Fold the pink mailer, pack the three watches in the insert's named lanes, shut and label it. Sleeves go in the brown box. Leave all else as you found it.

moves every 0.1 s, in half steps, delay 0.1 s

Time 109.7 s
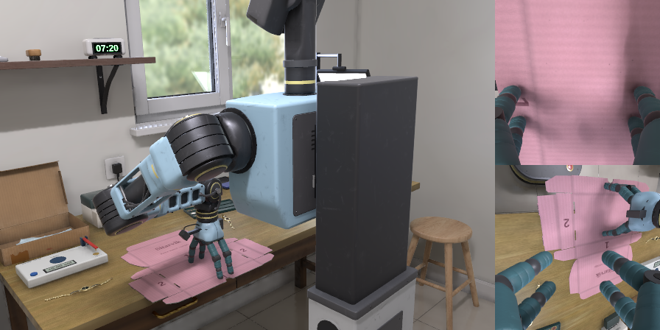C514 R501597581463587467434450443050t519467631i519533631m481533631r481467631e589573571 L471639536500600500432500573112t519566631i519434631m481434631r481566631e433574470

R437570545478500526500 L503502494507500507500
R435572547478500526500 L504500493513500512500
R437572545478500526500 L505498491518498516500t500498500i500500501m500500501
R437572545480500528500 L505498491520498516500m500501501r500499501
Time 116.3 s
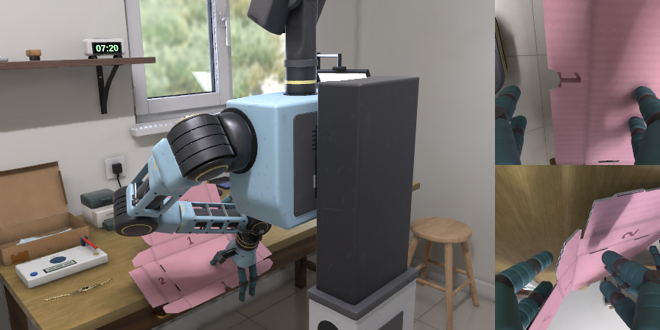C514 R483625574452576456576511436049t519467631i519533631m481533631r481464631e578585564 L486646530469589534440454565112t519566631i519433631m481434631r481567631e440577474

R521518486549440512500 Lt499488504r500487504
R516518488546442507500r500508499
R512516490544444502500r500508499 Lr500487504
R509516490544444500500
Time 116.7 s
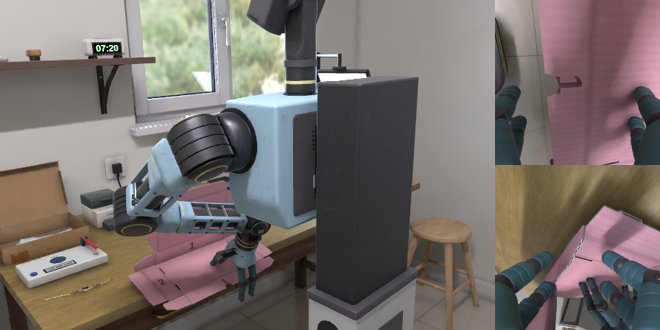C514 R487628572460584463590530470049t519467631i519533631m481533631r481466631e580583565 L486646531470589534440454566112t519565631i519433631m481434631r481566631e440576474

R507514490542446495500r500507499
R502512489541450488500
R498510487539454484500r500504500 Lt500490503r500489503
R494508486539456481500 Lt500491503
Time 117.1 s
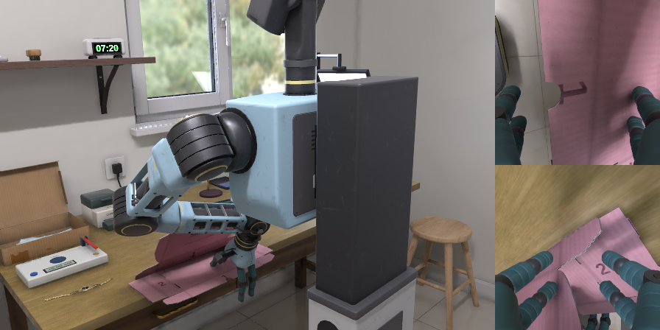C514 R488630571472592474595530505049t519467631i519533631m481533631r481470630e578581567 L486647531470589533440455566112t518564632i519433631m481434631r481565632e440576474

R492510485536460479500r500501500 L501510496494500495500r500490503
R491514483534468475500r500499500
R492512485527478476500r500498501 Lt500492503
R494508489518488484500r500497501 Lr500491503
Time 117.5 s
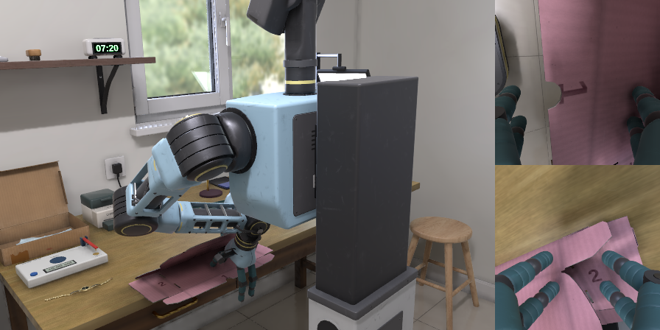C514 R487632569488599489594515530049t519467631i519533631m481533631r481472630e571581569 L486647531470590533440456566112t519565632i519433631m481434631r481565632e440576474

R498506493r500496501
Rr500495501
Rr500493502 L500510497t499492503r500491503
Rr500492502
R501506496500502500500r500492502
R504502501490512507500r500491502 Lr500491503
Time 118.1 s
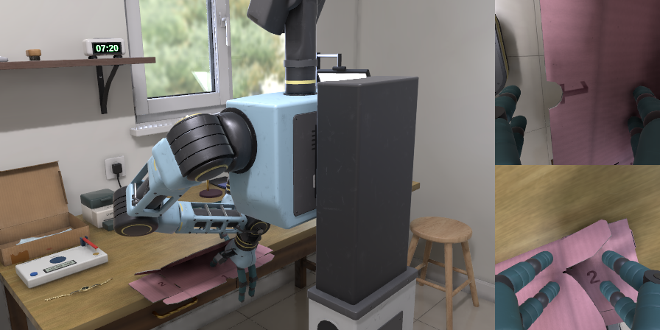C514 R487632569493600494594509534049t519467631i519533631m481533631r481472630e567580570 L486647531470590533440456566112t518566632i519433631m481434631r481565631e440577474

R507496510478524515500r500491502
R509488517468534523500e552506491 Lt500492502
R510482525463540528500r500496501
R499480540456544527500r500499500 Lr500492503
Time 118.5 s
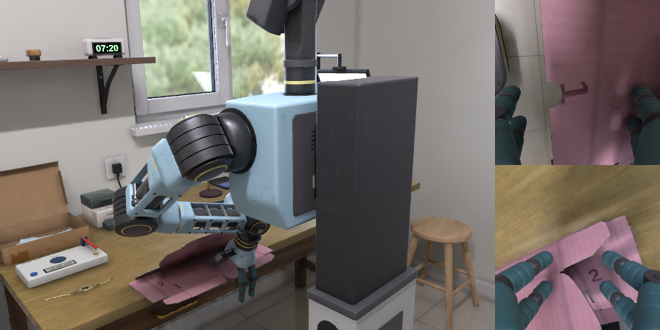C514 R487632570485598485596518523049t519467631i519533631m481533631r481463632e571581569 L486647531470590533440456566112t518566632i519433631m481434631r481565631e440577474

R485482560450548527500r500502500
R475494580451544523500r500503500
R474506590460536517500r500504499
R495506582474524511500r500504499 Lt500493503
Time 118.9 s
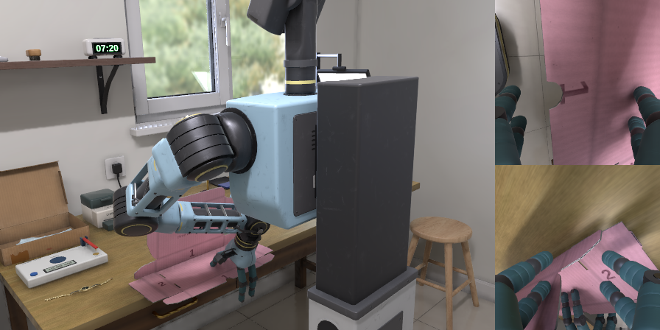C514 R485629578465588467594534492049t519467631i519533631m481533631r481462632e576582568 L486647531470590533440456566112t519566631i519433631m481434631r481566631e440577474

R521498568r500504499
R542490558
R553484549503504500500t500494500i500506500m500506500r500495500 Lt500493502r500492502
R552480526507520490500t500482500i500518500m500518500r500483500
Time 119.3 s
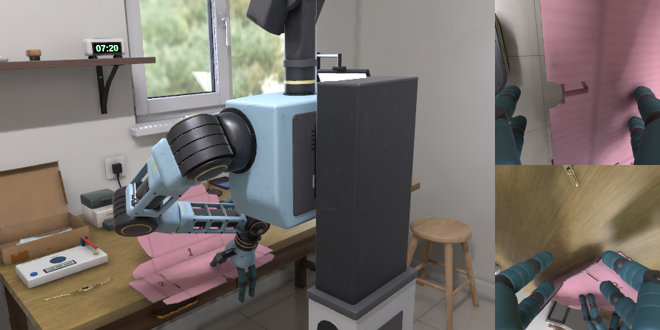C514 R488629591457582461590537478049t519467631i519533631m481533631r481466631e575580570 L486647531470590533440456566112t519566631i519433631m481434631r481566631e440577474

R551472501512536481500t500471500i500529500m500529500r500471500e569486496
R554464477516550474500t500475500i500526500m500526500r500474500e585480491
R559456465519556471500i500519499m500519499r500481499e587472491
R563454458519558471500t500493499 Lr500492503
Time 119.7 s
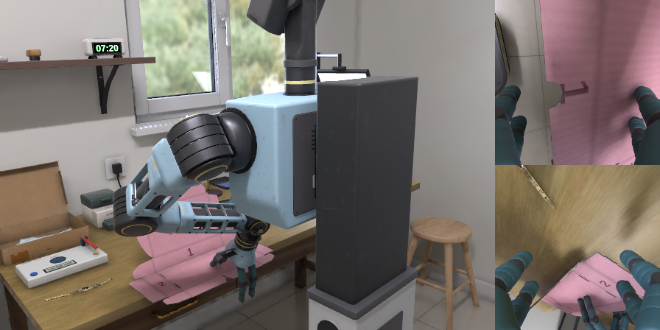C514 R496625593459587472589531466099t519441632i519556632m481556632r481443632e584578569 L486647531470590533439456566112t519566631i519433631m481434631r481566631e440577474

R561454458517556472500
R543468469512540478500t500498500 Lt499493503
hold
hold
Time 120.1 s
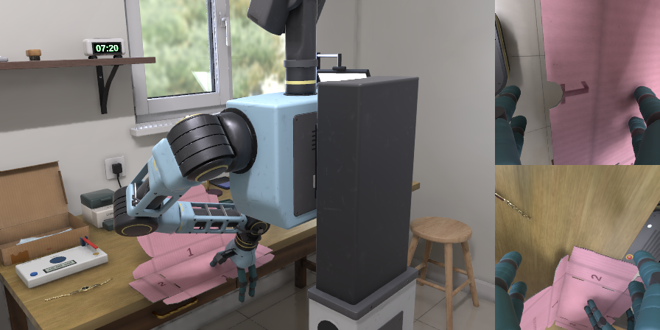C514 R505618587467594493578523443112t519434631i519566631m481566631r481434631e596572568 L486647531470590533439456566112t519566631i519433631m481434631r481566631e440577474

R503498497
R501498499500500500500 Lt500492503r500491504
hold
hold
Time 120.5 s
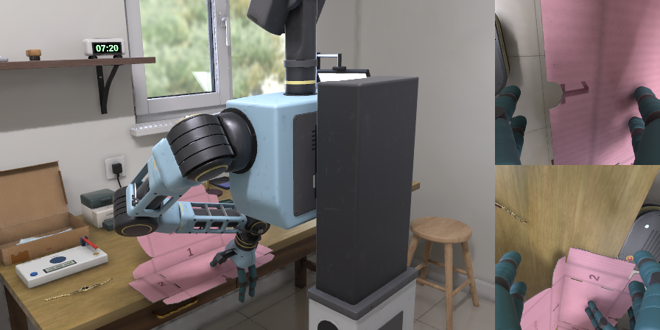C514 R507618586469595495577522440112t519434631i519566631m481566631r481434631e597571568 L486647531470590533439456566112t518566631i519433631m481434631r481566631e440577474

R497504486 L499500499
R495508473 L499492499r500491503
R493512461503502500500 L499484499t500493502
R492512449504504501500 L501476496
